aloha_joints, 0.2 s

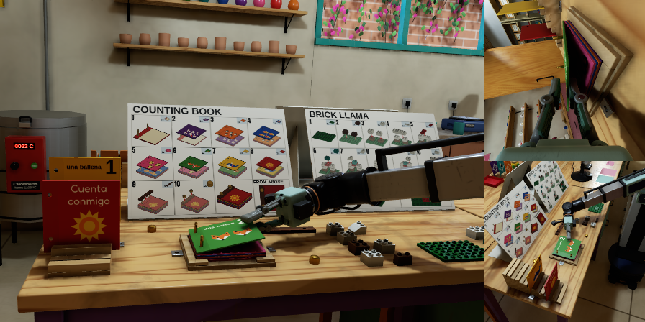R joints 55 73 113 111 82 -73 170, 632 -459 914, 91 35 -21, -22 0 -98, 13. Torso joints 666. Camera 870 413 1202, -23 -96 -17, -97 23 5
[0.963, 1.282, 0.113, 0.111, 1.432, -1.281, 2.975, 0.14, 0.666]

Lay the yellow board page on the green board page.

[0.969, 1.281, 0.111, 0.109, 1.430, -1.287, 2.973, 0.14, 0.666]
